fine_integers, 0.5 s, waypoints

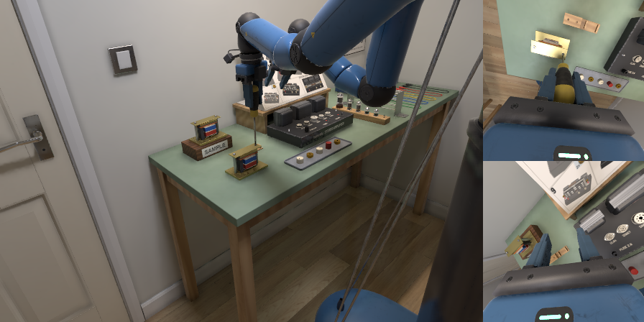R 449 -476 235, 45 -32 -83, -84 -45 -28, 50. L 473 -253 234, 0 0 -100, -51 -86 0, 30. Base. Camera 211 691 538, 28 -84 -47, -96 -28 -7
44851,-47591,23543,25008,-16296,9032,5029,47274,-25282,23378,-30289,8257,-27,2998,0,0,0

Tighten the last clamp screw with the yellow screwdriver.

44876,-47603,23576,25007,-16295,9031,5029,47354,-25374,23948,-31233,-3140,-11,0,6,20,3
